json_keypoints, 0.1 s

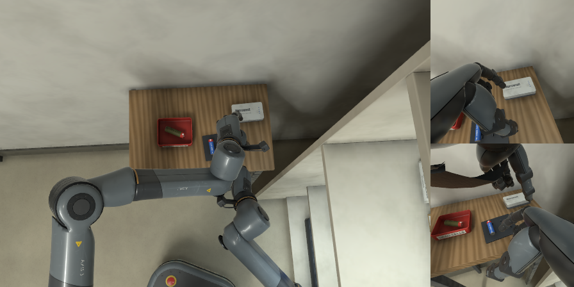R 563 65 63, 1 65 -76, 99 -12 -9, 47, tips 17 3 124, 27 89 125, 6 44 75, -13 40 66. L 695 46 110, 21 -31 -93, -77 -64 4, 44, tips 17 -5 123, 27 -88 125, 6 -43 75, -13 -40 66. Base. Camera 384 31 1176, 23 7 -97, 35 -94 2
{"right": {"points": [562.2, -12.5, 154.2, 530.2, 69.1, 65.7, 596.2, 61.2, 59.7], "thumb": [16.7, 3.4, 123.6], "index": [27.5, 89.5, 124.8], "middle": [5.6, 43.9, 75.0], "ring": [-13.1, 40.3, 66.4]}, "left": {"points": [670.8, 83.3, 221.5, 670.7, 25.8, 111.3, 720.1, 66.9, 108.7], "thumb": [16.8, -4.7, 123.1], "index": [27.3, -87.6, 125.1], "middle": [5.6, -43.3, 75.0], "ring": [-13.1, -40.4, 66.2]}, "base": [0.0, 0.0, 0.000]}

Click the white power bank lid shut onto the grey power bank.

{"done": true}
